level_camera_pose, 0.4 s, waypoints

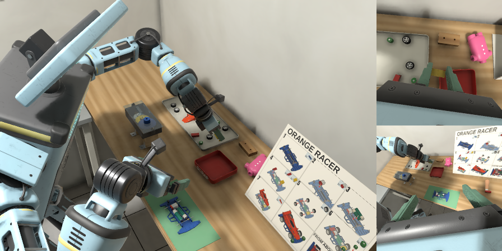R -71 666 657, 37 61 70, 84 10 -53, 110. L 102 947 1135, 46 88 13, 30 -2 -95, 33. Base. Camera 1039, -1 62 78, 100 2 0
R482667414537561570584510447110 L525737534546588513530498405033 B500500500

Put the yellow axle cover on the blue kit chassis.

L518738504550585484486489402030
